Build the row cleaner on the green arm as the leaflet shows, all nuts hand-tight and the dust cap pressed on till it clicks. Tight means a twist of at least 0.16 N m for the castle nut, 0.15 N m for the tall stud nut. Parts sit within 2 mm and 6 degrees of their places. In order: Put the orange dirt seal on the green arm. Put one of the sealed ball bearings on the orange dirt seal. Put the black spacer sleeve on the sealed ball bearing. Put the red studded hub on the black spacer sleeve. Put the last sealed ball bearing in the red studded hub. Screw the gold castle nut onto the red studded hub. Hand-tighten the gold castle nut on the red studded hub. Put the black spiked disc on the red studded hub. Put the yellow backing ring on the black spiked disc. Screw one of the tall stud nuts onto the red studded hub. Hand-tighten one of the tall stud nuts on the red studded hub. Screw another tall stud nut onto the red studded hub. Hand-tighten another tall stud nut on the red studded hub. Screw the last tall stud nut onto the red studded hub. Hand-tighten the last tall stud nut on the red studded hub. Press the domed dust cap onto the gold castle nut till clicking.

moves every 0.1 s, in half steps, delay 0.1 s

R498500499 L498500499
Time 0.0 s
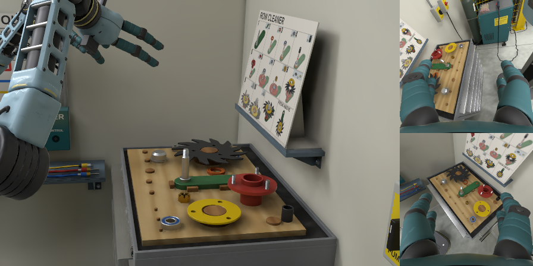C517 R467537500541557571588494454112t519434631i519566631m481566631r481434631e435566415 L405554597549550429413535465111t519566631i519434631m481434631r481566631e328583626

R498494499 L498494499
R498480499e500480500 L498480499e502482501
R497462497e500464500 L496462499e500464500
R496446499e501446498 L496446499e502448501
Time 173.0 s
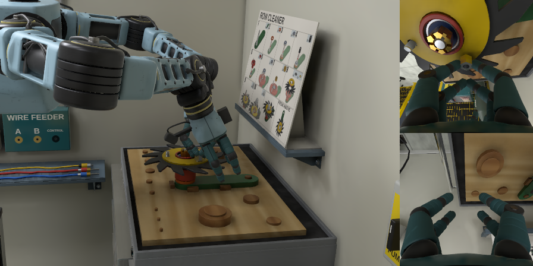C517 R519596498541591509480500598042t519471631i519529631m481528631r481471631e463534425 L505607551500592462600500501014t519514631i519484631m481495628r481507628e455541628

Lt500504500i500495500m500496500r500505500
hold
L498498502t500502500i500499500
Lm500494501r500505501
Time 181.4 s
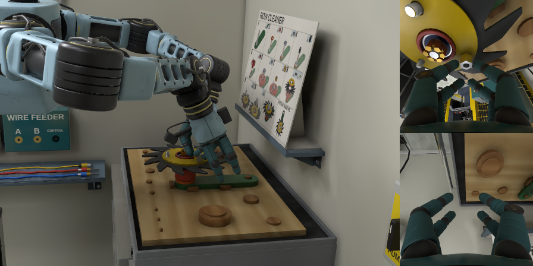C517 R519596497541591509480500598042t519471631i519529631m481528631r481471631e463535425 L503607551484593466590500457022t519519631i519480631m481489628r481511628e458543622

L502500502500454500500m500494502r500507502e492488521
L506498501500410498500m500495502
L508498502500378498500m500497501
L507496504498366500500r500502501e483464535
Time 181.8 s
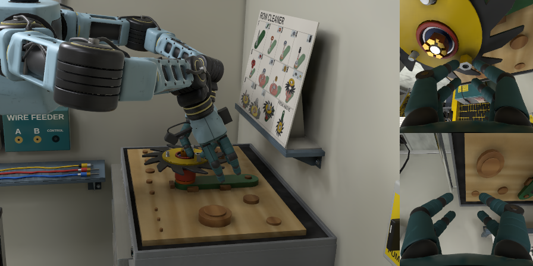C517 R519596497541591509480499598042t519471631i519529631m481528631r481471631e463535425 L505608551496593463599500490022t519519631i519481631m481482631r481518630e457541626

L509496506496364499500m500499500
L509496506498364500500
L507498507498364500500
L506498509498364500500
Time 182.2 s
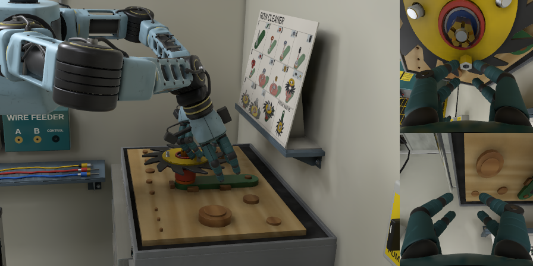C517 R519596498541591509480500598042t519471631i519529631m481528631r481471631e463535425 L507607552522593470581500558022t519519631i519481631m481481631r481519631e455535630

L503498513498362498500
L501498515500362498500
L497498514500362498500e530506431
L495498513500362500500
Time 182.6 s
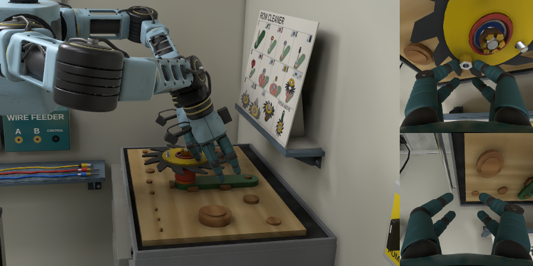C517 R519596497541591509480500598042t519471631i519529631m481528631r481471631e463535425 L509607554538592500501500600022t519519631i519481631m481481631r481519631e458534624

L491498513500362500500
L489500512500362500500
L485500511500364498500e517524428
L484500509502364498500
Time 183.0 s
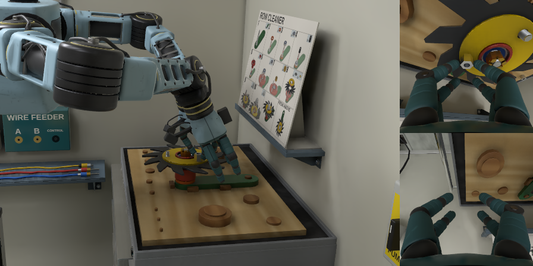C517 R519596497541591509480500598042t519471631i519529631m481528631r481471631e463535425 L508607557525593528426500567022t519519631i519481631m481481631r481519631e463537611

L482498507502364498500
L481500502500364500500
L482500500500364500500
L484500499500366498500e498520469
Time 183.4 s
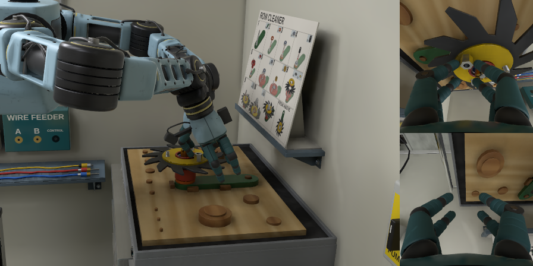C517 R519596497541591509480500598042t519471631i519529631m481528631r481471631e463534425 L504607558496592538401500489022t519519631i519481631m481481631r481519631e464542601

L484500497500366498500
L487498493500366498500
L489500492500364500500
L491498492500368500500
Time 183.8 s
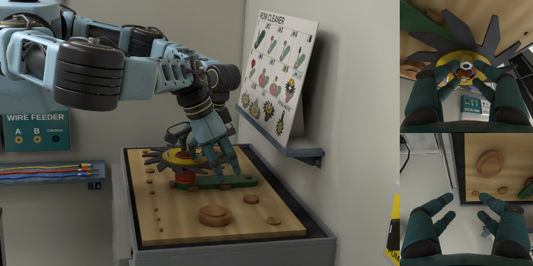C517 R519596497541591509480500598042t519471631i519529631m481528631r481471631e463534425 L502607556469592523441500419022t519519631i519481631m481481631r481519631e464546597

L493500493500388500500e493516533
L493500494500414500500t500494500i500505500m500505500r500495500e495510534
L496498497500448500500
L496498499t500494500i500505500r500495500
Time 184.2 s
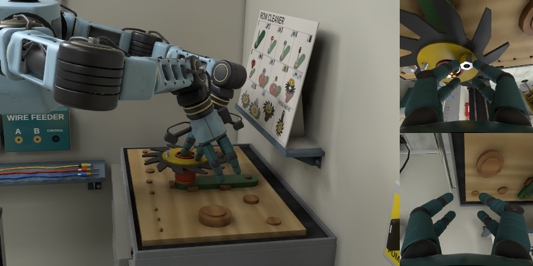C517 R519596497541591509480500598042t519471631i519529631m481528631r481471631e463534425 L501608554462592499502500400018t519517632i519483631m481483631r481517631e463549602

Lt500500499i500501500m500505500r500495500
Lt500497499i500502500m500501500r500499500
Lt500492497i500510496m500507497r500493497
Lt500487496i500517493m500513494r500487494
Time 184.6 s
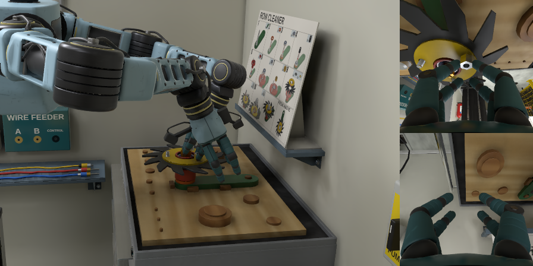C517 R519596497541591509480499598042t519471631i519529631m481528631r481471631e463535425 L501607554462592497508500400016t519516631i519483632m481487631r481513631e462550604

Lt500485494i500521491m500517492r500483492
L497498504500508500500i500520491m500513494
L496498507500544498500m500510495r500490495
L498498510500584498500
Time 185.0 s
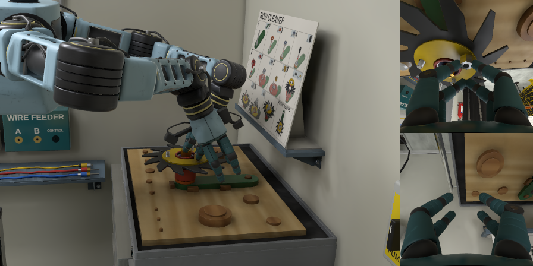C517 R519596497541591509480500598042t519471631i519529631m481528631r481471631e463535425 L501608554461592498505500400013t519514631i519485631m481494628r481506628e462550604

L502498513500614500500
L503498513500624500500
L505498513500628500500e506474479
L508498512500628500500
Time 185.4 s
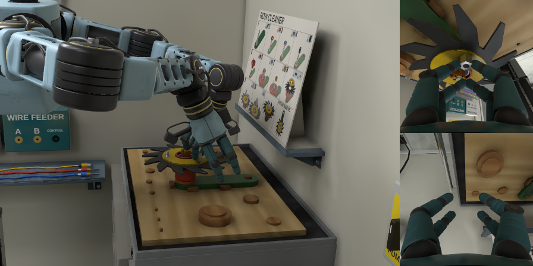C517 R519596497541591509480500598042t519471631i519529631m481528631r481471631e463535425 L502608556469592522442500419013t519514631i519485631m481494628r481506628e463548598

L508498510502628500500
L511498506500628500500
L511498504500628500500
L512498500500628500500e498472540
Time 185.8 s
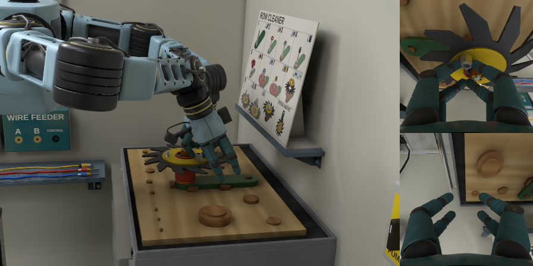C517 R519596497541591509480500598042t519471631i519529631m481528631r481471631e463535425 L504608558494592538401500485013t519514631i519485631m481494628r481506628e464544599

L511498498500628500500e497468546
L509498496500626500500e493468554
L507498493500626500500e490472557
L506498491500626502500
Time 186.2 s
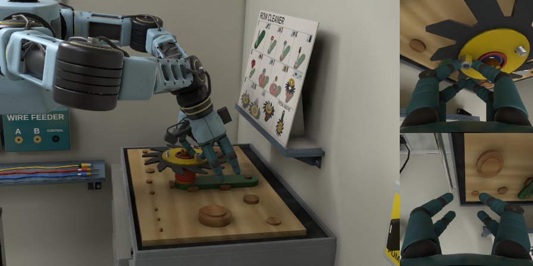C517 R519596497541591509480500598042t519471631i519529631m481528631r481471631e463535425 L507608557523592531419500559013t519514631i519485631m481494628r481506628e464539607

L504498491500628502500
L502498488500628502500
L498498487500628500500e477486565
L497498487500628500500e476488558
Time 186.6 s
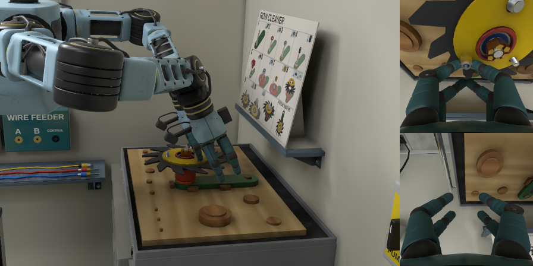C517 R519596498541591509480500598042t519471631i519529631m481528631r481471631e463535425 L509608555538592506485500599013t519514631i519485631m481494628r481506628e460535618

L494498489500628500500e475490552
L492498490500628500500
L489498492500628500500
L487498493500628500500
